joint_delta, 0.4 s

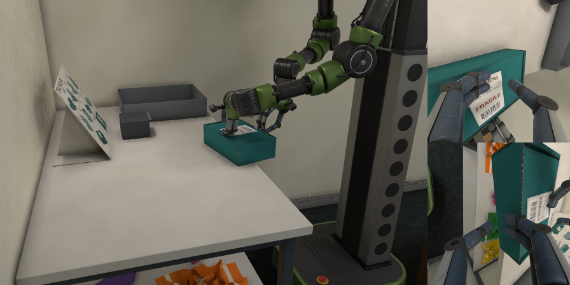R joints -36 -22 105 0 -84 21, 349 -65 864, 61 16 -78, 75 19 63, 16, tips 0 -17 145, 12 16 146, -12 16 147. L joints -9 12 64 80 -77 76, 516 -37 904, 3 -60 -80, -1 -80 60, 29, tips 0 24 145, 12 -22 147, -12 -22 146. Torso joints 778. Base. Camera 932 1227 1375, -26 -89 -38, -96 28 0

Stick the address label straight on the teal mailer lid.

R497497468493560504501t500499500i500500500m500499500 L500508478505501482514t500500500i500490502m500483503 B500500500
